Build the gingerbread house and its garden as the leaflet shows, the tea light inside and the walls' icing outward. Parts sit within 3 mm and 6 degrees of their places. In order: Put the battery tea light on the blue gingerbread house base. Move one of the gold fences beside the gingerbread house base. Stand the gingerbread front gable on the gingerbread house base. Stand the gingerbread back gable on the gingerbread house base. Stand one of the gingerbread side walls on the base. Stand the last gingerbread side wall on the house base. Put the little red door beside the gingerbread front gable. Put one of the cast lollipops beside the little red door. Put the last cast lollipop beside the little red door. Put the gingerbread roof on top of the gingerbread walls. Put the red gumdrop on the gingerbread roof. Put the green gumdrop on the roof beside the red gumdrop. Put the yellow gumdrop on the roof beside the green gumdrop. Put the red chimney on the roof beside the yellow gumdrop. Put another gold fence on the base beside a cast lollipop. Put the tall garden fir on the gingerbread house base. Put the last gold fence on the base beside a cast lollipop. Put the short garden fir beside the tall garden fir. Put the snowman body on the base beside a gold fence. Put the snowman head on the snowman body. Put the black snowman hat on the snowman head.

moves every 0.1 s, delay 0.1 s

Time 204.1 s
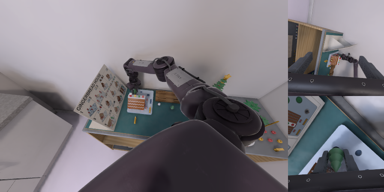C551 R480666389500600500579500562035e525565339 L382586206503550587490414550110e453563125 E462552

R501505499
R501505499
R501504499
R502503499
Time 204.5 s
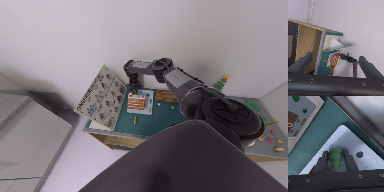C551 R480668389500600500579500562035e524566338 L382586206503550587490414550110e453563125 E462552

R502502499
hold
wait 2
R501499499500500500510
R501499499500500500508
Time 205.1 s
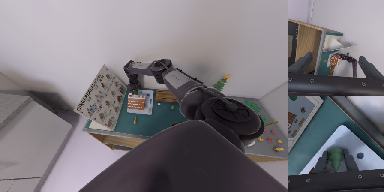C551 R480669389500600500579500562035e523567338 L382586206503550587490414550110e453563125 E462552

hold
hold
hold
hold
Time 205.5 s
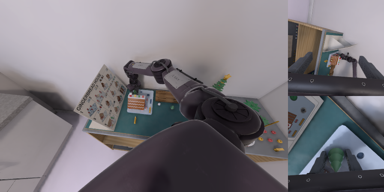C551 R480669389500600500579500562043e523567338 L382586206503550587490414550110e453563125 E462552

R502495499
R502488499
R501475499
R501461498
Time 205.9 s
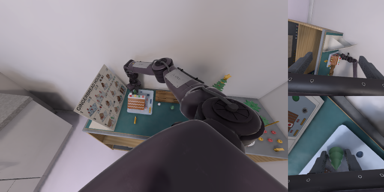C551 R480666389500600500578500562043e527563340 L382586206503550587490414550110e453563125 E462552

R502454493500498500500
R503452486500495500500
R502452480500493500523e522467505
R502454474500491500500e520459502
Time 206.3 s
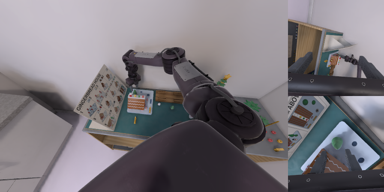C551 R480645385500600501575500566043e538550343 L382586206503550587490414550110e453564125 E462552

R503462467500488500500e518460499
R504473460499485499500e518469497
R504485454499484499500e516485498
R504496450499482500500e515493498
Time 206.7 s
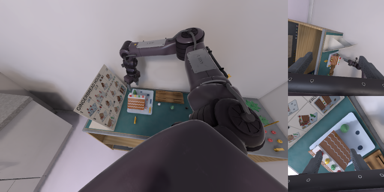C551 R481630370500600501561499579066e547537342 L382586206504550587490414550110e453563125 E462552

R504506449499481500500e511499499
R503512450499481500500
R503521454499483500500
R503531460500486500500
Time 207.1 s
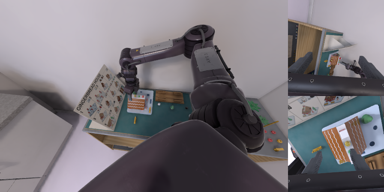C551 R482634348500600501536499593066e550539342 L382586206503550587490414550110e453563125 E462552

R503537464500487500500
R503541467499487500500
R503541471499489500500
R503538475500491500500
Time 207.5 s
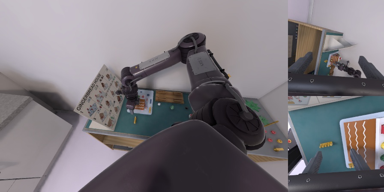C551 R483649334500600500518500598066e547545343 L382586206503550587490414550110e453563125 E462552

R502530482500494501500
R502521490500497501500
R502511496
hold
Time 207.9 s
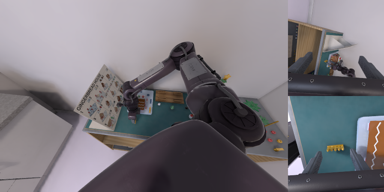C551 R484663325500600500508500600066e542552343 L382586206503550587490414550110e453563125 E462552

R501500500
hold
hold
R502503499500499500500
R502508499500498500500
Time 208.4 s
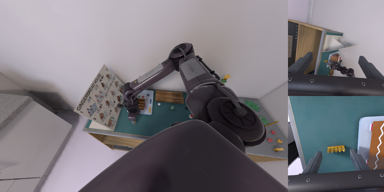C551 R483664325500600500508500600066e542553343 L382586206503550587490414550110e453563125 E462552

R502513500
R502515501500499500500
R502512500
R501507499
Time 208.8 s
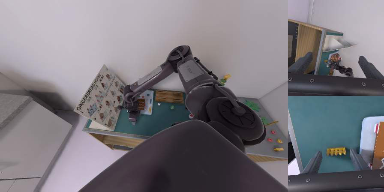C551 R484669325500600500506500600066e541555343 L382586206503550587490414550110e453563125 E462552

R501503500
hold
hold
R501500499500500500460
R501500499500500500460
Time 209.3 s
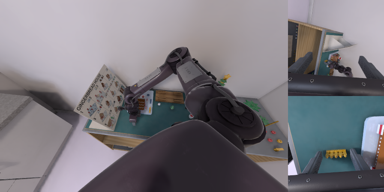C551 R484671325500600500506500600066e540557343 L382586206503550587490414550110e453563125 E462552

R501499500500500500460
R502499500500500501460
R502500500500500501460
R501500500500500500490
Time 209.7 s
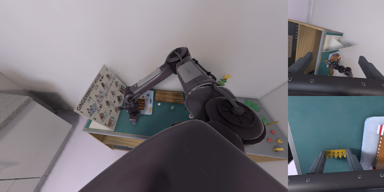C551 R484671325500600500506500600047e541557343 L382586206503550587490414550110e453563125 E462552

R501499500500500500490
R501500500500500500490
R501500500
hold
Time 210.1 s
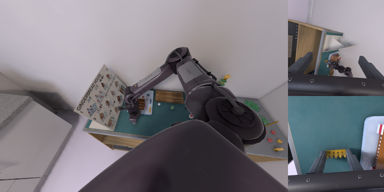C551 R484671325500600500506500600047e540557343 L382586206503550587490414550110e453563125 E462552

hold
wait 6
R502492500
R503483501
R509473502
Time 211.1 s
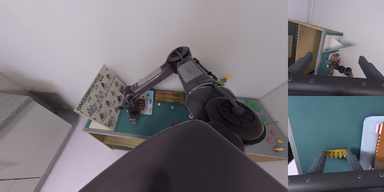C551 R484668325500600500506500600047e542555343 L382586206503550587490414550110e453563125 E462552

R517466505
R526465510499501500500
R534468514
R538473519500501500500
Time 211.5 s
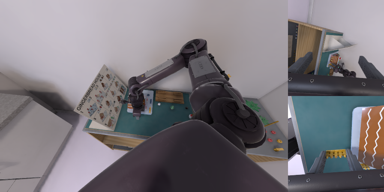C551 R495653330500600500507500600047e558547342 L382586206504550587490414550110e453564125 E462552

R538479524
R535490531500501499500e533494488
R530501537500502499500e527503489
R525509542500502500500
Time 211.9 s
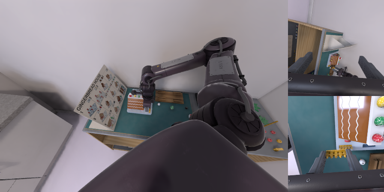C551 R509648343500600500509500600047e574545336 L382586206503550587491414550110e452564125 E462552

R519513545
R513515546501501500500
R508519542501501500500
R503522532501501500500
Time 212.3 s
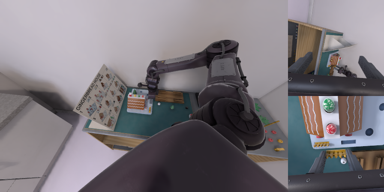C551 R515655363500600499511501599047e573547337 L382585206503550586491414550110e452563125 E462552

R501524521
R501519511
R501512503
R501506499
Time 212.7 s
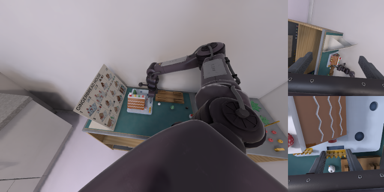C551 R516663369500600500511500599047e568550338 L382586206503550586490414550110e453563125 E462552

hold
hold
hold
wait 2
R500499499
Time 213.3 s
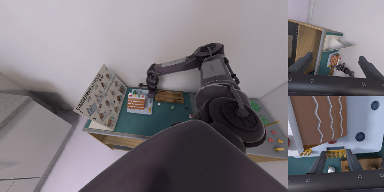C551 R516664369500600500511500599047e568551339 L382586206503550586491414550110e452563125 E462552

hold
R500499499
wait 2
R500500499
R500502499
R501504499500501500500
R501505499
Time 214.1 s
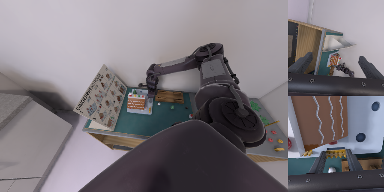C551 R515664369500600500511500599047e567551339 L382586206503550587491414550110e452563125 E462552

R500505500
R501504500
R501504499
R501505499
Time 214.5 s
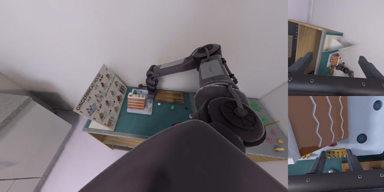C551 R515667369500600500512500599047e566552339 L382586206503550586490414550110e452563125 E462552

R501504499
R500504499
hold
R501499499
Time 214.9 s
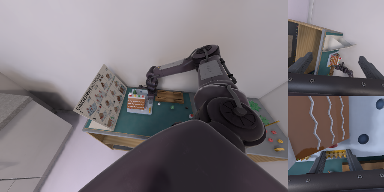C551 R515669369500600500512500599047e565553339 L382586206503550587491414550110e452563125 E462552

hold
hold
hold
R500500500
hold
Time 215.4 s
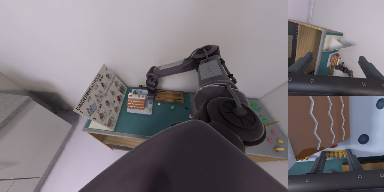C551 R515669369500600500512500599047e566553339 L382586206503550587491414550110e452563125 E462552

R500500500500500500510
R501500500500500500508
hold
hold
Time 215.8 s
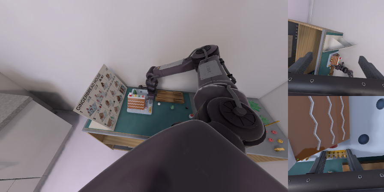C551 R515669369500600500512500599056e565553339 L382586206503550587490414550110e452563125 E462552

hold
R501494499
R500487499
R501477499
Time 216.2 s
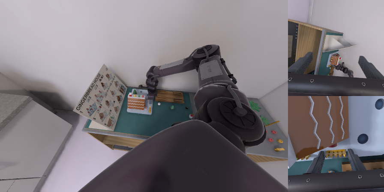C551 R515666369500600500512500599055e567552339 L382585206503550587491414550110e452563125 E462552

R504467498
R511467495499502500500
R522475491499504500493
R533486487500505500500
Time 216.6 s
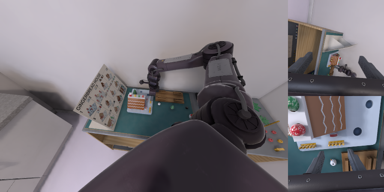C551 R520653367500600500515500599055e576547335 L382586206503550587490414550110e453563125 E462552

R542496484500507500500
R546501483500508500500
R546502482500508500500
R545501482500507500500
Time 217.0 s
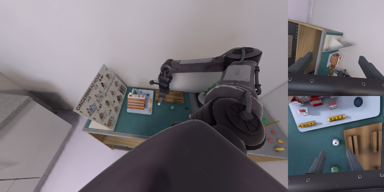C551 R539653360500600500526500597048e593549323 L382585206503550587491414550110e452563125 E462552

R545501482499507500500
R540504484499507500500
R532508487500506500500
R521510492
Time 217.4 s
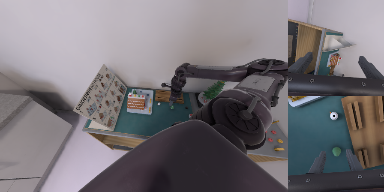C551 R556655354499600500536501593048e605552310 L382585207503550587491414550110e452563125 E462552

R510510496500501500500
R503507499
hold
hold
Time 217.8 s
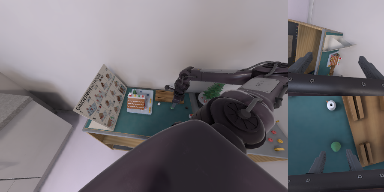C551 R559658353499600500537501593048e605552308 L382585206503550586491414550110e452563125 E462552

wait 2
R500500499
R500503499
R501507499500501499500
R501514499
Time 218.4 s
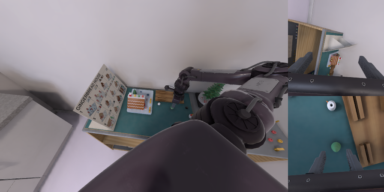C551 R559659353499600500537500593048e605551310 L382585207503550586491414550110e452563125 E462552

R501520499
R501522499
R501520498
R500514499
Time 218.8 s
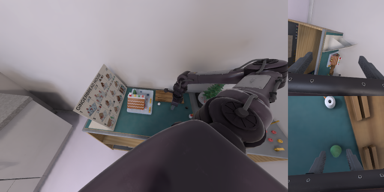C551 R559668352500600499538500593048e601551314 L382585206503550586491414550110e452563125 E462552

R500507499
R500502499
R500500499
hold
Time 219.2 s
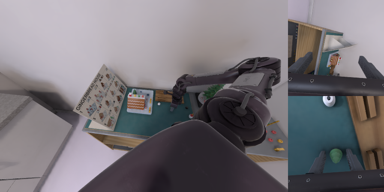C551 R559671352500600500537500593048e600551316 L382586207503550586491414550110e452563125 E462552

R500499499500500500460
R500499499500500500460
R500500500501500500460
R501500499501500500460
R501499499500500500469
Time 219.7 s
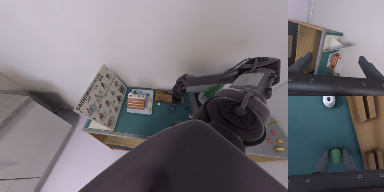C551 R559671352500600500538500593028e600551316 L382586206503550586491414550110e452563125 E462552

hold
hold
R500500499
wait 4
R500491499
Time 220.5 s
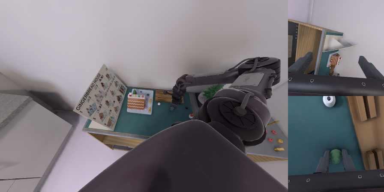C551 R559671352500600500537500593027e600551316 L382586207503550586491414550110e452563125 E462552

R499483500
R493476505
R484472510
R472475517
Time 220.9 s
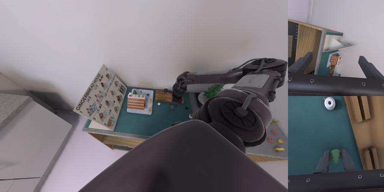C551 R557664353500600500537500593027e602551313 L382585207503550586491414550110e452563125 E462552

R463481523
R459486528
R457488528500500501500
R457491528
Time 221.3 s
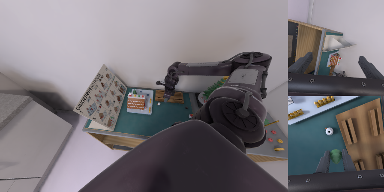C551 R540655365500600500537500593027e589550327 L382586206503550586491414550110e452563125 E462552

R457493528
R457496528
R457499528
R457503528
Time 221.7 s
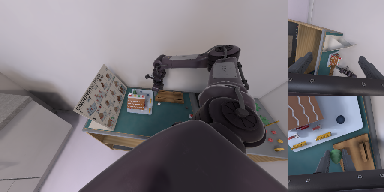C551 R521653378500600500538501593027e570551338 L382585206503550586491414550110e452563125 E462552

R457506528
R458508527
R461509525
R470513520
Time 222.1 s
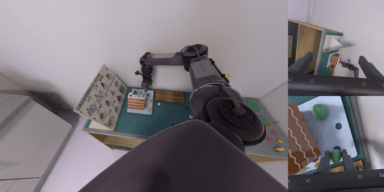C551 R502656390500600499538501593027e545555342 L382586206503550586490414550110e453563125 E462552

R480516514
R491516507
R499512502
R502506500
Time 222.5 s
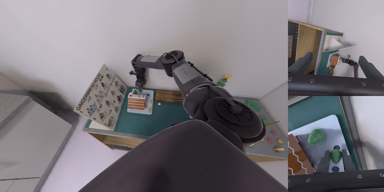C551 R494663395500600500538500593027e534561341 L382586206503550586490414550110e453563125 E462552

R502501499
hold
hold
hold
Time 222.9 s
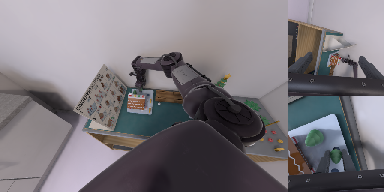C551 R494664396500600500538500593027e534561341 L382586206503550586490414550110e453563125 E462552

R501501499
R501503500
R501504500
R501504499
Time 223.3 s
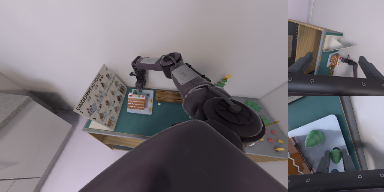C551 R494665396499600500537500593027e532562341 L382586206503550587490414550110e453563125 E462552

R502505499500500499500
R502505499
R501504498
R501504499
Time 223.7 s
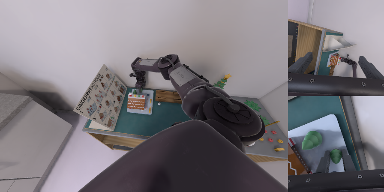C551 R494667396500600500537500593027e531563340 L382586206503550587490414550110e453563125 E462552

R501504499
R501504499
hold
hold
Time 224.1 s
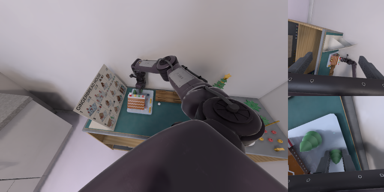C551 R494669396501600500537500593027e530565340 L382586206503550587490414550110e453563125 E462552

hold
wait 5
R501499499
R501498499500500501510
R501498500500500501508
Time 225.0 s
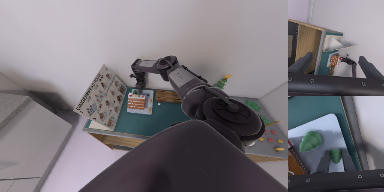C551 R494669396500600500537500593027e531564340 L382586206503550586490414550110e453563125 E462552

hold
hold
R501498499
R501491499
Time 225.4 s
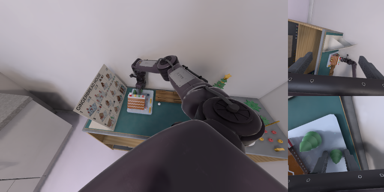C551 R494668396500600500537500593035e531564340 L382586206503550587490414550110e453563125 E462552

R503483498
R510475494500501500500
R518472487500502500515
R531477480500504500500
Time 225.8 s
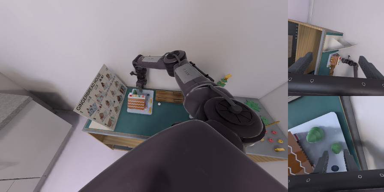C551 R496660394500600500538500592035e537559342 L382586206504550587490414550110e453563125 E462552

R541487474500506501500
R545494471499507501500
R545497470499507500500
R546498469500507500500
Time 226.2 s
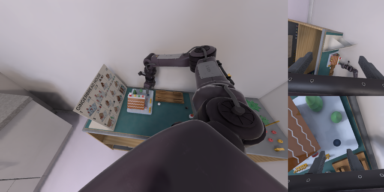C551 R514655383499600500547500588050e562553340 L382585206503550587491414550110e452563125 E462552

R546499469500507500500
R546500469499507500500
R546501469499507500500
R547501469499506500500
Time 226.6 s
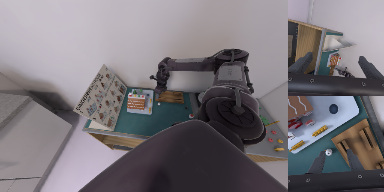C551 R537655368499600500557500582050e589552327 L382585206503550587491414550110e452563125 E462552

R547500470500506500500
R546500470500507500500
R546500469500507500500
R546500469500507500500e528497457 Le500500500
